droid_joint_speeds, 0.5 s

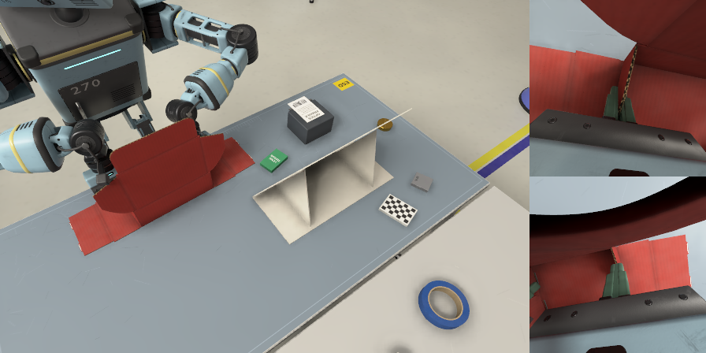R joints 118 32 -92 102 75 -83 72, 551 -120 87, 31 1 -95, 1 -100 0, 0. L joints 114 34 -101 109 62 -74 79, 537 126 18, 40 -2 -92, -4 -100 0, 3. Torso joints 422. Base. Camera 1196 -115 879, -49 36 -80, 59 81 0

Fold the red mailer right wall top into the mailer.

[0.09, 0.30, 0.09, 0.12, 0.34, -0.17, -0.21, 1.00, -0.03, -0.01, -0.02, -0.02, -0.03, 0.02, 0.00, 1.00, 0.004, 0.000, 0.000, 0.000]
